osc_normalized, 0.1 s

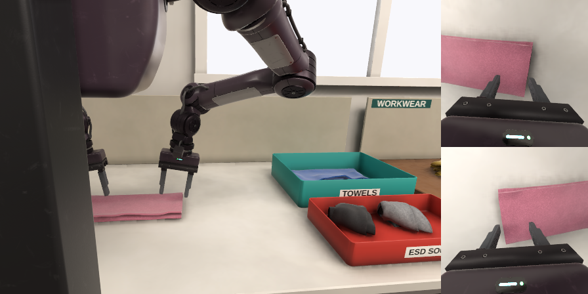R 413 -135 871, -1 17 -98, 1 98 17, 62. L 413 95 871, 0 -17 -99, 0 99 -17, 62. Base. Camera -374 -174 1210, 96 -12 -25, -12 -99 2

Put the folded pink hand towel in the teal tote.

[-0.014, 0.001, -0.043, -0.001, -0.012, -0.001, -0.13, -0.018, 0.004, -0.037, 0.000, 0.000, 0.000, -0.13, 0.000, 0.000, 0.000]
